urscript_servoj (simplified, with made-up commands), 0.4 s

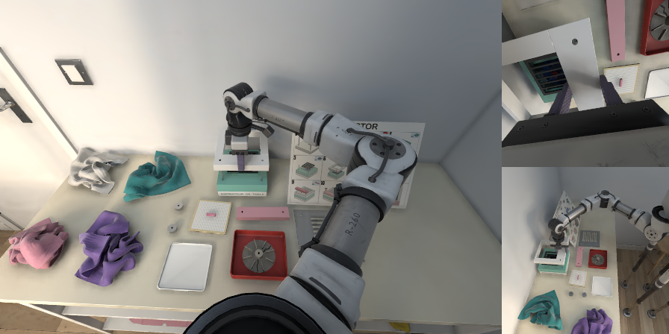R joints 41 96 -92 94 -84 88 -39, 780 53 164, -1 0 -100, -100 -2 1, 50. Torso joints 665. Base. Head 2 46. Camera 251 3 678, 70 3 -72, 4 -100 0
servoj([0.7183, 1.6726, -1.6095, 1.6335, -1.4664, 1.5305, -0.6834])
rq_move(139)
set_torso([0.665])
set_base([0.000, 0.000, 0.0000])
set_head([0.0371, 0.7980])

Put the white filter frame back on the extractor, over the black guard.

servoj([0.7179, 1.6440, -1.6416, 1.6371, -1.4986, 1.4987, -0.6804])
rq_move(163)
set_head([0.0362, 0.7970])
